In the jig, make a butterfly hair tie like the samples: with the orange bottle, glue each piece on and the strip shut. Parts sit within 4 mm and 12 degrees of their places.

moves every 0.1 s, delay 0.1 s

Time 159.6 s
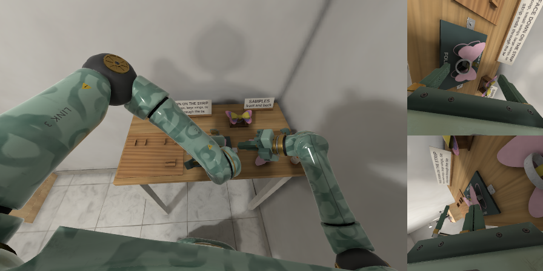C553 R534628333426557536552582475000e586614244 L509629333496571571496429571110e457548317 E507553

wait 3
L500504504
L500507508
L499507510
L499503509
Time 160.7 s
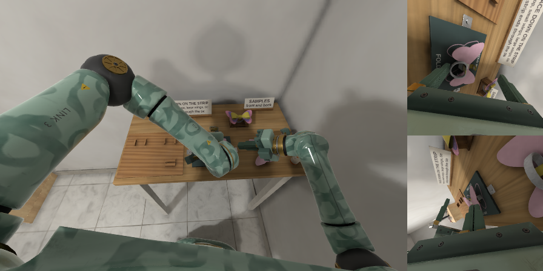C553 R534628333426557536552582475000e586614244 L509631338496572569496431572110e455548317 E507553

L499494504492500499500
L499495506493499499500
L499495506493500500500
L499496506493500500500
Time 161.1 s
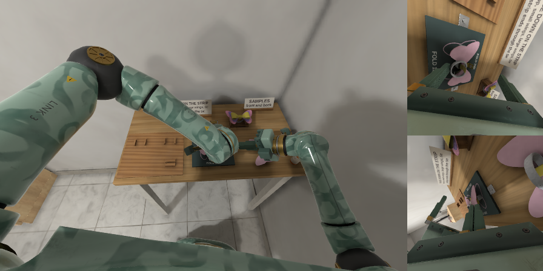C553 R534628333426557536552582475000e586614244 L508629340496579561495439579110e451545318 E507553

L500496507494500499500
L499497508494500499500
L499497508495500499500
L500498507495500500500
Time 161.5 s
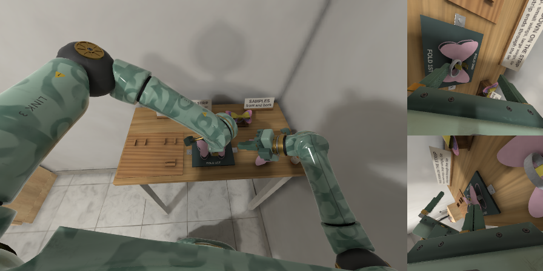C553 R534628333426557536552582475000e586614244 L508628343497585553495447585110e448543318 E507553

L500499508496500500500
L499500508497500499500
L499501508
L499502508
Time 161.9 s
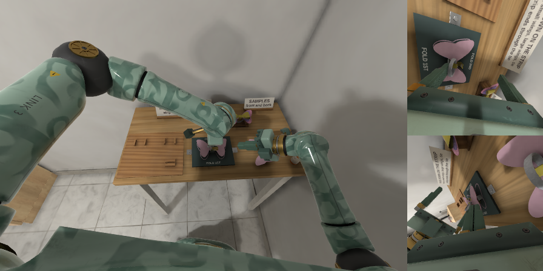C553 R534628333426557536552582475000e586614244 L508628347497588547495453588110e446544318 E507553

L500503507
L500504505
L500503503
hold
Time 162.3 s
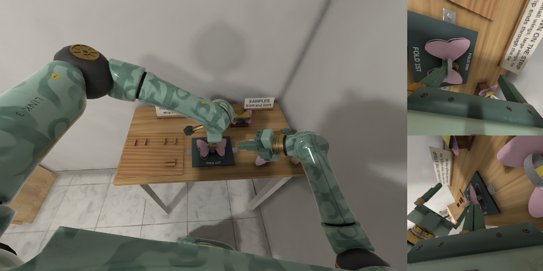C553 R534628333426557536552582475000e586614244 L508629350498588547494453588110e446545318 E507553

hold
hold
hold
hold
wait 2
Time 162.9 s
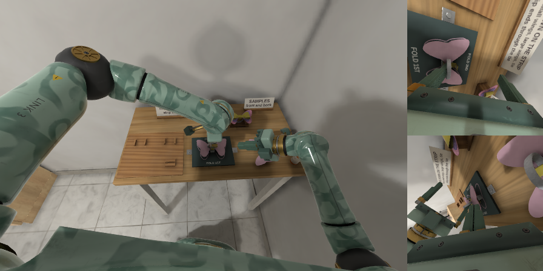C553 R534628333426557536552582475000e586614244 L508629350498588547494453588110e446545318 E507553

L500500500
L500501500
hold
hold
hold
